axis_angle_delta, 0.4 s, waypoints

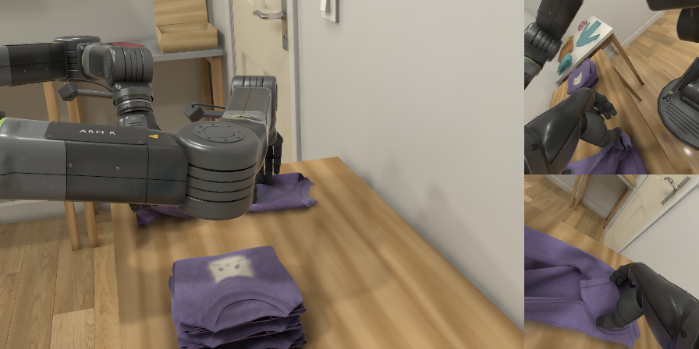R 560 44 25, 0 -1 -100, 42 91 0, 75, tips 15 2 125, 21 91 126, 4 91 125, -12 91 122, -28 92 108. L 338 4 65, 0 0 -100, 17 99 0, 24, tips 15 -27 124, 21 -66 125, 4 -67 125, -13 -66 121, -28 -69 110. Base. Camera 147 -993 489, 36 86 -37, 91 -40 -5

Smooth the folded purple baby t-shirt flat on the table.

right position: 0.1 0.0 -0.6; gripper: 5.7; thumb: 0.0 1.1 0.0; index: 0.0 -0.7 0.0; middle: 0.0 -0.5 0.0; ring: 0.0 -0.7 0.0; little: 0.0 -0.6 0.1
left position: 0.0 0.0 0.0; gripper: 2.4; thumb: 0.0 0.1 0.0; index: 0.0 0.0 0.0; middle: 0.0 0.0 -0.1; ring: 0.0 0.0 0.0; little: -0.1 0.0 0.1
base: 0.0 0.0 0.0
